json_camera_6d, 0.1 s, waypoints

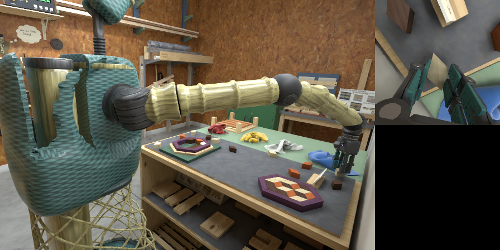R 748 207 1011, -5 96 27, -4 -28 96, 34. Base. Camera 508, 4 -96 -27
{"arm": {"position": [0.748, 0.207, 1.011], "rotation": [-0.998, -0.040, -0.054, -0.041, -0.276, 0.960], "gripper": 0.034}, "base": [0.000, 0.000, 0.000]}

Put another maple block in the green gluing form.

{"arm": {"position": [0.749, 0.180, 1.004], "rotation": [-0.997, -0.032, -0.064, -0.053, -0.276, 0.960], "gripper": 0.028}, "base": [0.000, 0.000, 0.000]}
